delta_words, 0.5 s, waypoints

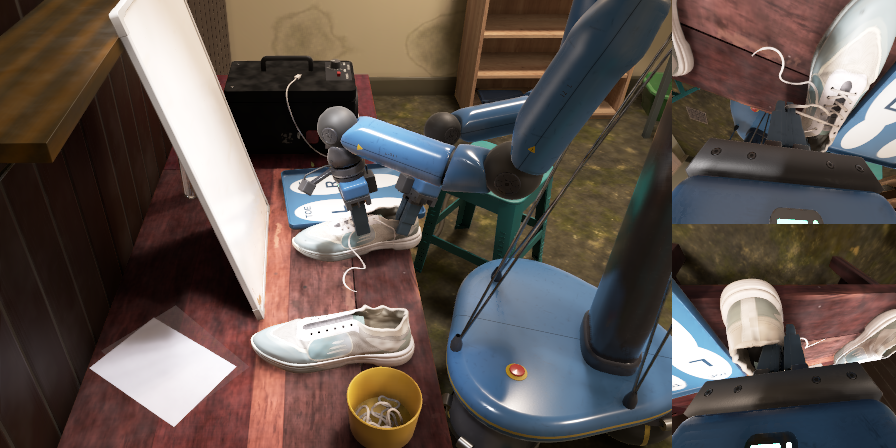R 149 767 1018, -34 89 -30, 34 -19 -92, 9. L 60 720 956, 23 97 -8, -18 12 98, 1. Base. Camera 825, 1 60 80, 100 -1 0

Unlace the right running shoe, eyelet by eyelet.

R right 1 down 4 tipaway 0 close 9 L right 2 up 5 near 1 tipaway 1 tipleft 1 open 18 B500501500
